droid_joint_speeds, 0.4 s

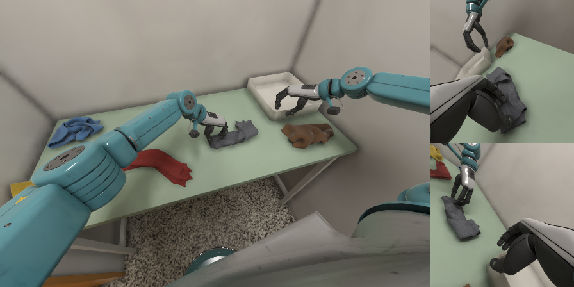R joints 49 90 -55 95 127 -30 -50, 503 -458 907, 23 12 -97, 85 47 26, 30, tips 15 25 124, 21 69 125, 4 69 125. L joints 80 -16 -80 37 91 -54 -41, 526 -182 831, -1 -1 -100, -9 100 -1, 30, tips 15 -25 124, 21 -69 125, 4 -69 125. Torso joints 258. Base. Head -22 52. Camera 158 -28 1305, 57 -23 -79, -38 -93 0

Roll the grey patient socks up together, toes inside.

[-0.01, 0.01, -0.01, -0.03, 0.14, -0.02, -0.16, 0.69, 0.000, 0.000, 0.000, 0.000, 0.000, 0.000, 0.000, 0.000, 0.000, -0.03, -0.01, 0.01, -0.04, 0.00, 0.01, -0.04, 0.69, 0.000, 0.000, 0.000, 0.000, 0.000, 0.000, 0.000, 0.000, 0.000, 0.000, 0.000, 0.000, 0.000, 0.00, 0.00]
